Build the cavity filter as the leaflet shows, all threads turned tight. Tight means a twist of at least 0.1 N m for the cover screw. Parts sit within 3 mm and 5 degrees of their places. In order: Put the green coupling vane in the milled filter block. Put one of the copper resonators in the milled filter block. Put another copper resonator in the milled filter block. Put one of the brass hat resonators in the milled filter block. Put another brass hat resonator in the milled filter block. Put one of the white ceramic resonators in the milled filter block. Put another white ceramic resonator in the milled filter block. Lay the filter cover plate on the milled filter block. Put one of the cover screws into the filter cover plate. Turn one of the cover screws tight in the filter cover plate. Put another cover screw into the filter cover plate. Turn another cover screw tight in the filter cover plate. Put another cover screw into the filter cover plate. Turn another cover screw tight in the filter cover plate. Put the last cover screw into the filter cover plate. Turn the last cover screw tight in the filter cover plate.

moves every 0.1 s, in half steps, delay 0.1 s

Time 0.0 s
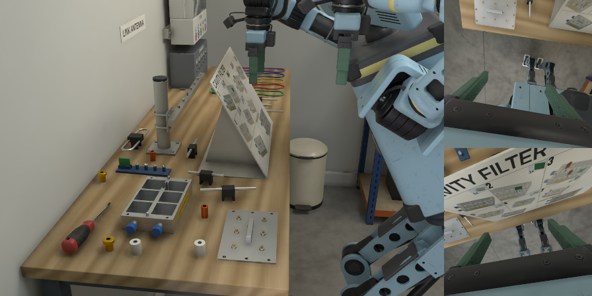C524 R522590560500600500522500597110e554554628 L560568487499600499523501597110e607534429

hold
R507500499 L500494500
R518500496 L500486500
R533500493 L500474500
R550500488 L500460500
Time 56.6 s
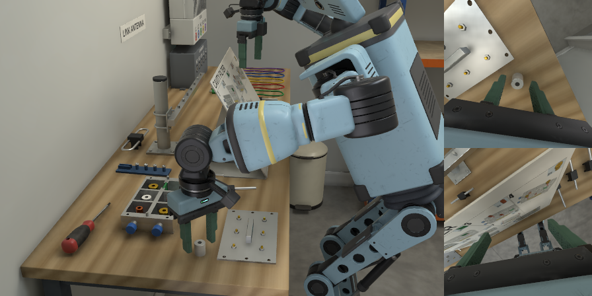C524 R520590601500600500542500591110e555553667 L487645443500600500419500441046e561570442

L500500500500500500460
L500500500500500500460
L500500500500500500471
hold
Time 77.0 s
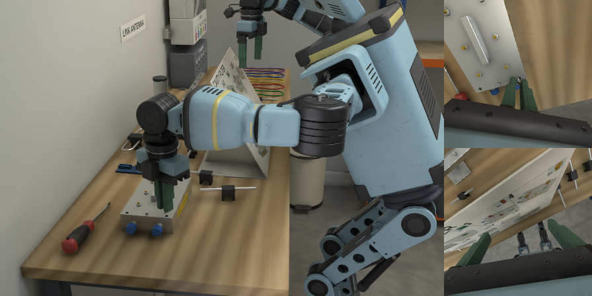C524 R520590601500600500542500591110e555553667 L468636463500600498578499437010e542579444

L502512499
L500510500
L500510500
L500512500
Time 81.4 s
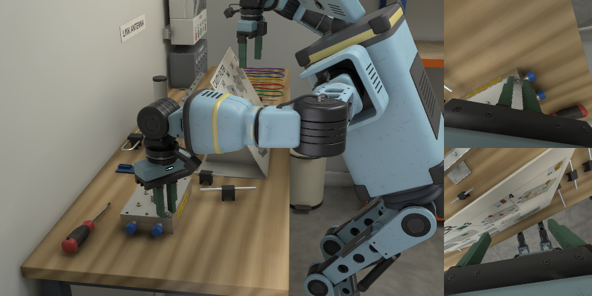C524 R520590600500600500542500591110e555553667 L468638463500600498437499422018e542580444

L500500500500382500500
L500500500500382500500e500502500
L502500501500384500500
L500500500500382500500
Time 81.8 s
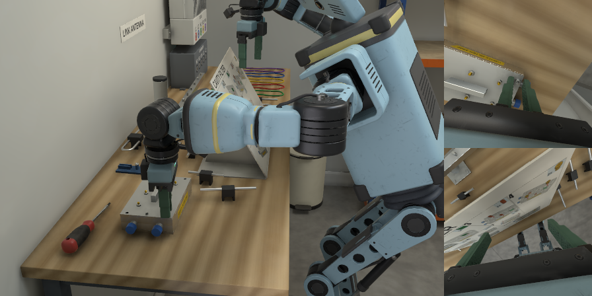C524 R520590601500600500542500591110e555553668 L468638463500600498521498402018e542579444

L500500500500382500500
L500500500500382500500e502502499
L500500500500382500500
L500500500500382500500
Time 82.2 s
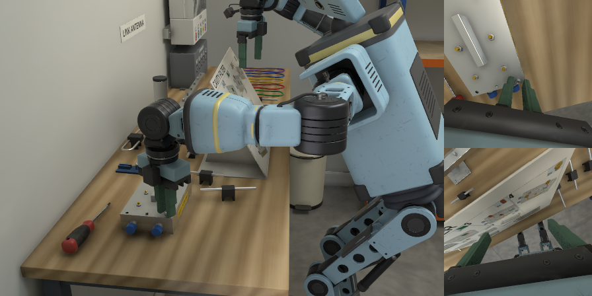C524 R520590600500600500542500591110e555552667 L468638463500600498589499455018e542579444

L500502500500380500500
L499502502500382500500e500502500
L500504500500382500500
L500504500500382500500
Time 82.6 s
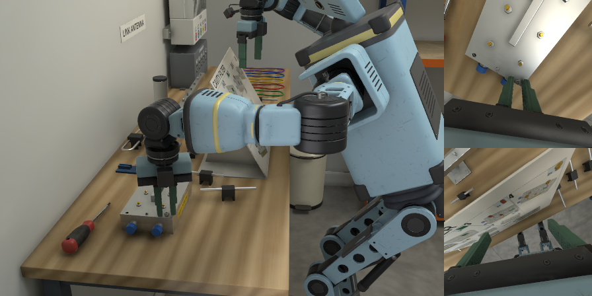C524 R520590601500600500542500591110e555553668 L468639463500600498591501541018e542578444

L500502500502390501500
L500506500502432501500
L500510500500476500500
hold
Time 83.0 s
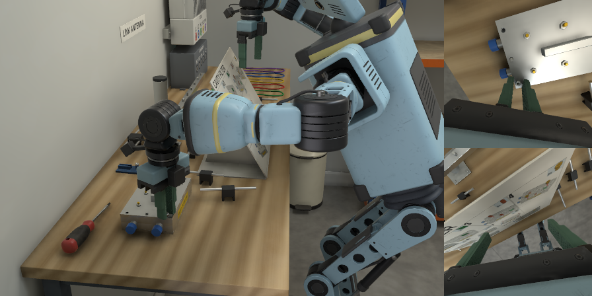C524 R520590601500600500542500591110e555553667 L468640463500600498558502582018e542577444

L500506500
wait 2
L500500500
L500494500
hold
L500496500500500500483
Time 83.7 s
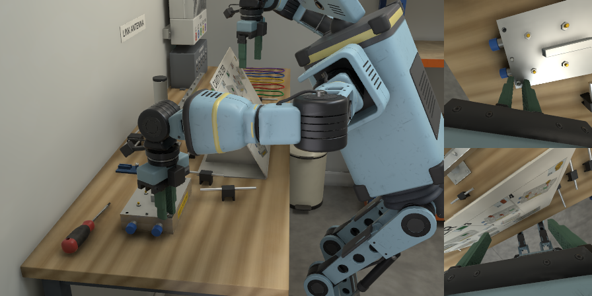C524 R520590601500600500542500591110e555553667 L468639463500600498558502582018e542577444

hold
hold
hold
L500500500500508500500
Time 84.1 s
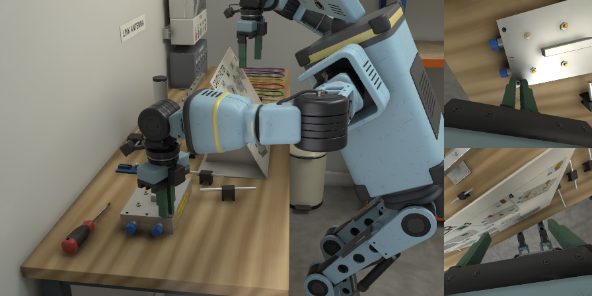C524 R520590601500600500542500591110e555553667 L468639463500600498558501582010e542577444

L500500500500548500500e498508499
L500500500500590500500
L500500500500608500500
L500500500500610500500
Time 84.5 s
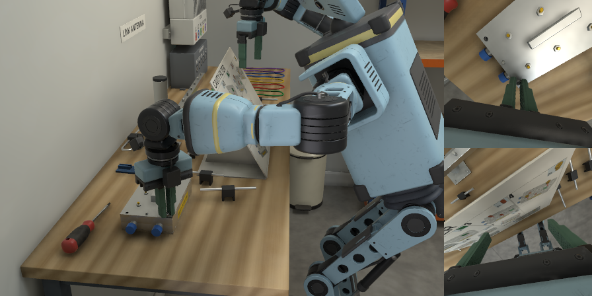C524 R520590601500600500542500591110e555553667 L468639463500600499592500538009e542578444

L500500500500612500500
L500500500500614500500e502504499
L500500500499614502500
L500500500499612502500
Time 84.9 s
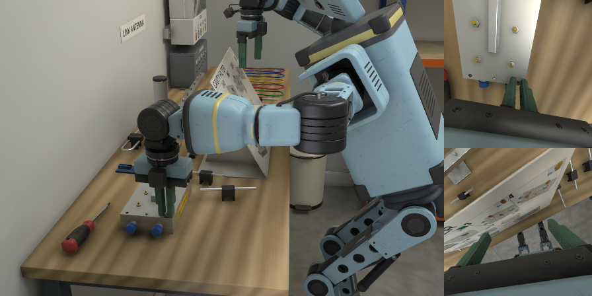C524 R520590601500600500542500591110e555553667 L468639463500600498590499456009e542578444

L500500500500614500500e498508499
L500500500500612500500
L500500500500612500500
L500500500500614500500
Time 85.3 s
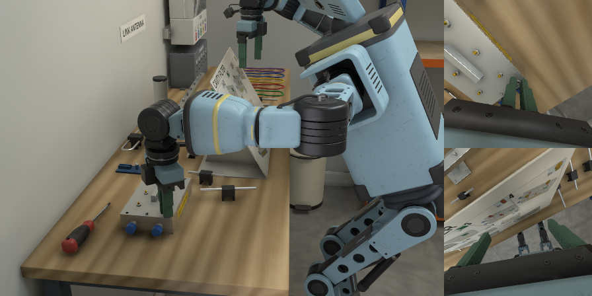C524 R520590601500600500542500591110e555553667 L468639463500600498526498403009e542579444

L500500500500614500500
L500500500500614500500
L500500500500612500500e502506499
L500500500500612500500
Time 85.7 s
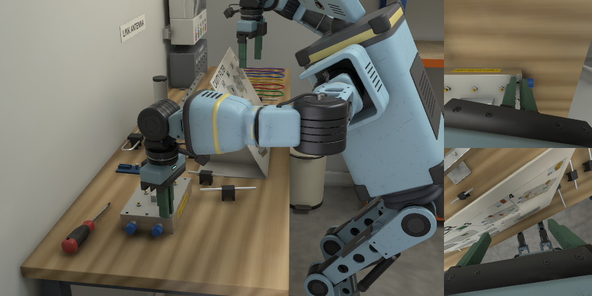C524 R520590601500600500542500591110e555553668 L468639463500600498444499417009e542579444

L500500500500612500500
L500500500500612500500
L500500500500614500500
L500500500500614500500e502504499
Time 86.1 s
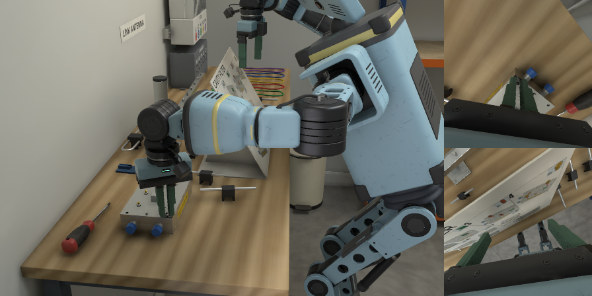C524 R520590601500600500542500591110e555553667 L468639463500600498401500488009e542579444

L500500500500612500500
L500500500500612500500
L500500500500612500500
L500500500500614500500e502506499
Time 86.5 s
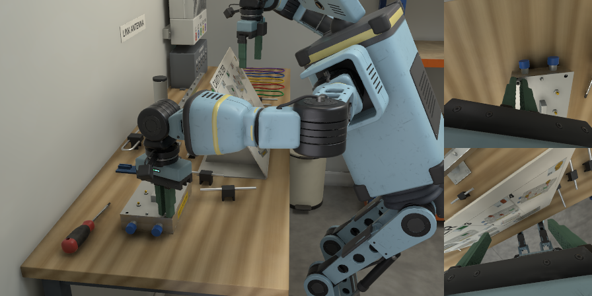C524 R520590601500600500542500591110e555553667 L468639463500600498425501566009e542580444

L498500499500612500500
L498500499500612500500
L498500499499610502510
L498500499499544502509
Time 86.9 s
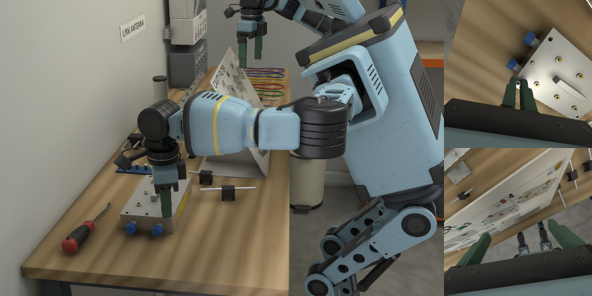C524 R520590601500600500542500591110e555553667 L468639463500600498499502600013e542580444

L500498500500452500500
L500496500501398498500e500502500
L501496498500384500500
L500498500500382500500
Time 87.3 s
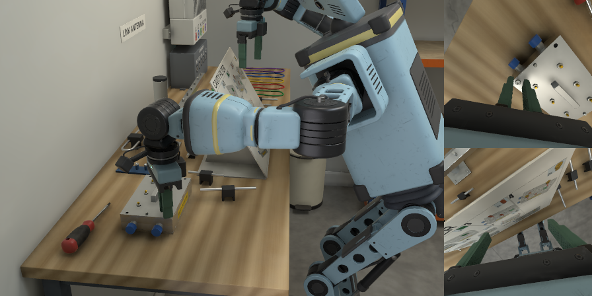C524 R520590601500600500542500591110e555553667 L468638463500600498444502583018e542580444

L500498500500382500500e502504499
L500500500500382500500
L500500500500380500500
L502502501500380500500
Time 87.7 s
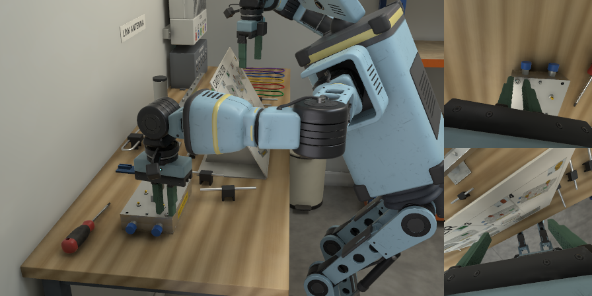C524 R520590600500600500542500591110e555553667 L468638463501600498400501508018e542580444

L500500500500382500500
L500500500500382500500e500500500
L500500500500384500500
L499500502500384500500
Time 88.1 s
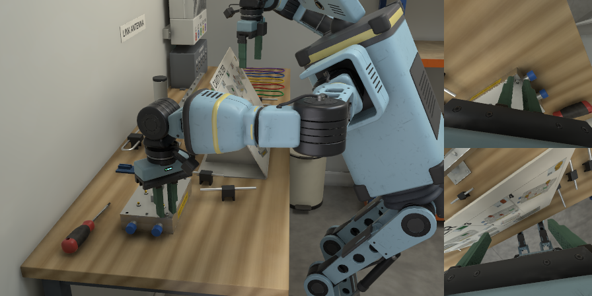C524 R520590601500600500542500591110e555553667 L468638463500600498431499428018e542579444

L500500500500382500500e502504499
L500500500499382502500
L500500500500382500500
L500500500500382500500
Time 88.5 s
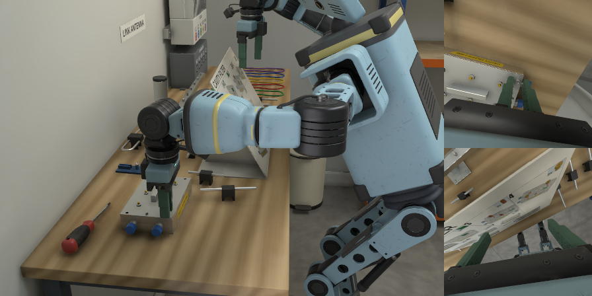C524 R520590601500600500542500591110e555553668 L468638463500600498512498401018e542579444

L500500500500382500500
L500500500500382500500e500502500
L500500500500382500500
L500502500500384500500
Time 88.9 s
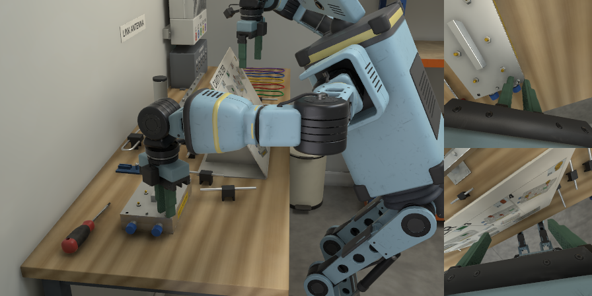C524 R520590601500600500542500591110e555553667 L468638463500600498585499447018e542579444

L500502500500382500500
L500504500500382500500e502502499
L500504500500382500500
L499502502502382501500
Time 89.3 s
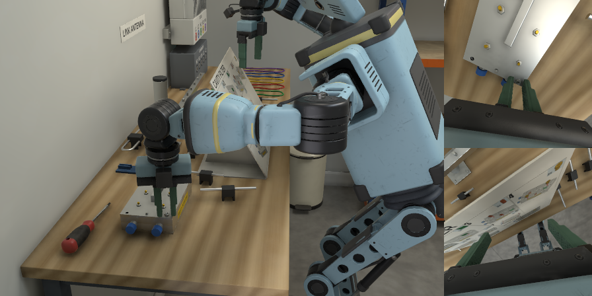C524 R520590600500600500542500591110e555553667 L468639463500600498594501533018e542578444

L500502500502384501482
L500500500501418498500
L500500500501464498500
L500500500500492500500
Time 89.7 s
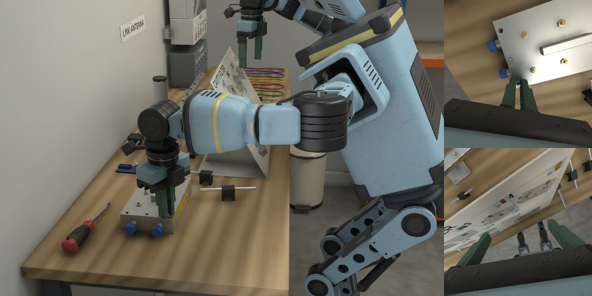C524 R520590601500600500542500591110e555553667 L468639463500600498560501580010e542578444

hold
hold
L500500500500550500500e498508499
L500500500500600500500
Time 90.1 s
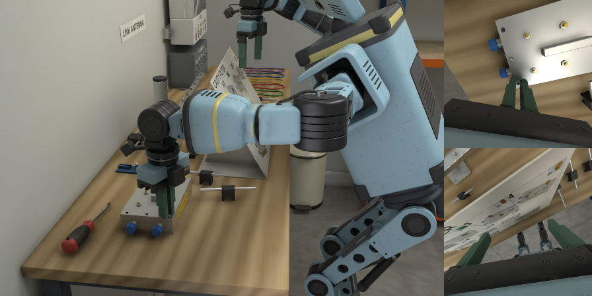C524 R520590601500600500542500591110e555553668 L468639463500600498570501571010e542578444

L500500500500616500500
L500500500499618502500
L500500500499618502500e502504499
L500500500500618500500
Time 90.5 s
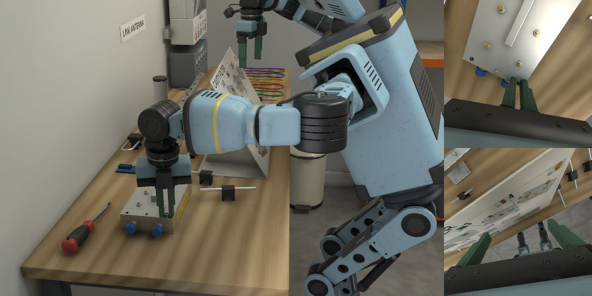C524 R520590601500600500542500591110e555553668 L468639463500600498599500490010e542579444

L500500500500616500500
L500500500500618500500
L500500500500618500500
L500500500500618500500e502504499
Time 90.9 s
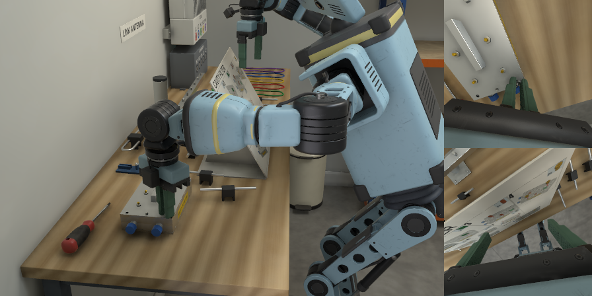C524 R520590601500600500542500591110e555553667 L468639463500600498556499417010e542578444

L500500500500620500500
L500500500500620500500
L500500500500618500500e502504499
L500500500500616500500
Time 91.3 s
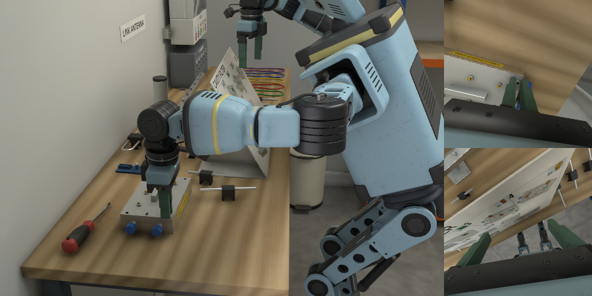C524 R520590601500600500542500591110e555553667 L468639463500600498469498405010e542579444

L500500500500616500500
L500500500500618500500
L500498500500618500500e502504499
L500498500500618500500
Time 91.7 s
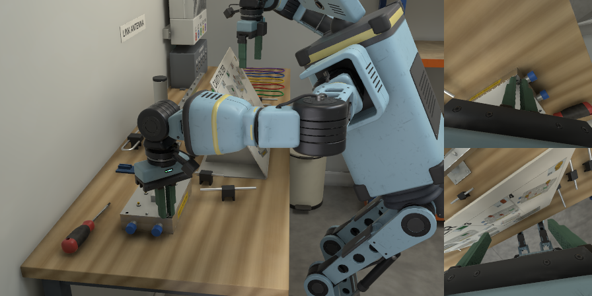C524 R520590601500600500542500591110e555553668 L468639463500600498407500464010e542580444

L500498500502618501500
L500498500500620500500
L500498500500618500500e500504500
L500498500500618500500
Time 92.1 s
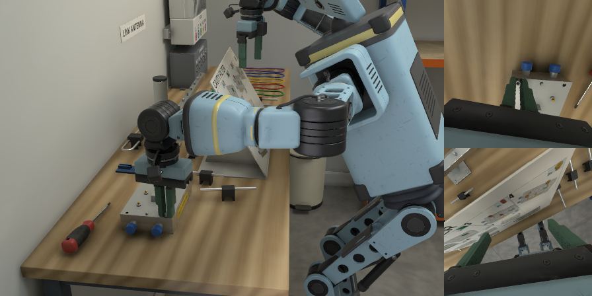C524 R520590601500600500542500591110e555553668 L468639463500600498413501550010e542580444

L500498500500618500500
L500498500500618500500
L500498500500618500500e502504499
L500498500500600500510
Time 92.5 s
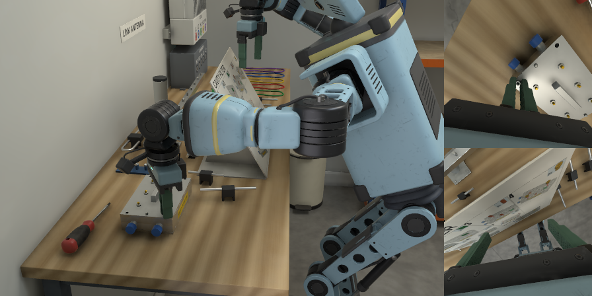C524 R520590601500600500542500591110e555553667 L468639463500600498494502600012e542580444

L500496500500520500508
L500496500500432500500
L500498500500390500500e500500500
L500498500500382500500
